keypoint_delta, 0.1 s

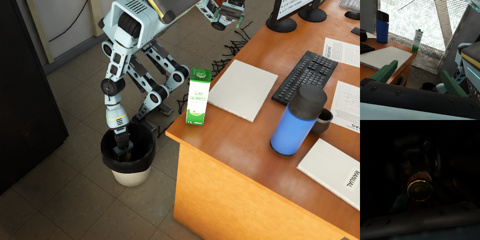R -262 1464 968, -2 100 1, -74 -1 -68, 60. L 263 689 1258, -37 7 -93, -93 -7 36, 110. Camera 1573, 4 75 66, 100 -5 0

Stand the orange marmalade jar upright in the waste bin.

R500504500493500493507500507 L500500500
